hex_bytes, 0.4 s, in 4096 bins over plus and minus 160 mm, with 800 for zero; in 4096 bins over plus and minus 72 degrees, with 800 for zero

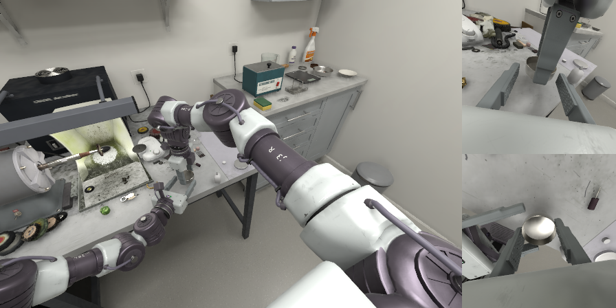R -175 569 492, 0 100 0, 25 0 97, 56. L -181 572 475, 25 17 95, 97 0 -25, 71. Camera 621, 0 67 74, 100 0 0

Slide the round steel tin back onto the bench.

7C87C99A88008008008A078D84960D8057AF80378D
